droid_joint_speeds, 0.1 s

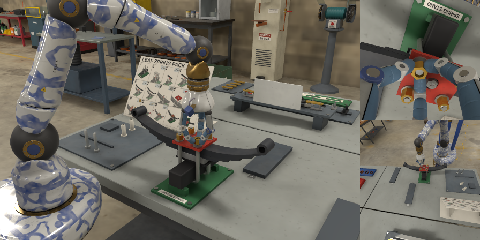R joints 34 16 -3 102 1 63 -118, 404 -256 1034, -1 0 -100, 17 99 0, 14, tips 0 -16 147, 13 7 147, -12 8 147. Torso joints 528. Base. Camera -306 -750 1441, 73 57 -38, 61 -79 -2

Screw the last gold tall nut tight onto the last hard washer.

[-0.23, 0.00, -0.28, 0.03, 0.10, -0.02, 1.94, 1.00, 0.000, 0.012, -0.009, -0.016, -0.004, -0.010, 0.011, -0.009, -0.010, 0.000, 0.000, 0.000, 0.00]
